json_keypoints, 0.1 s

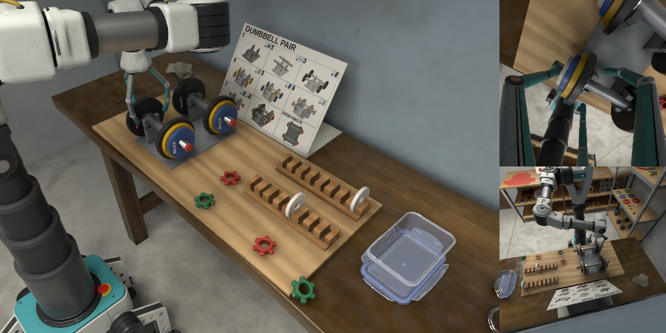R 428 68 120, 0 1 -100, 0 -100 -1, 97, tips 0 -56 199, 47 27 200, -47 28 199. Base. Camera -70 -881 797, 53 53 -66, 71 -71 0
{"arm": {"points": [427.8, 67.1, 240.5, 428.3, 126.3, 120.8, 428.0, 9.2, 120.2], "thumb": [0.0, -56.1, 199.5], "index": [47.0, 27.3, 199.6], "middle": [-47.0, 27.6, 199.4]}, "base": [0.0, 0.0, 0.000]}

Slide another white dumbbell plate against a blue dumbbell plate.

{"arm": {"points": [428.0, 71.4, 240.6, 428.5, 129.8, 120.9, 428.2, 13.8, 120.4], "thumb": [0.0, -53.2, 199.4], "index": [47.0, 27.6, 199.6], "middle": [-47.0, 27.8, 199.4]}}
